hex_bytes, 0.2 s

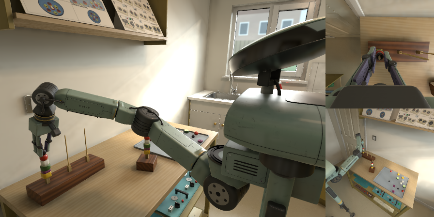R -474 368 704, -29 94 17, 51 0 86, 20. Base. Camera 574, 0 27 96, 100 -1 0

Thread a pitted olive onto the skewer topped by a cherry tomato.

8037F7803800800800B83800800800
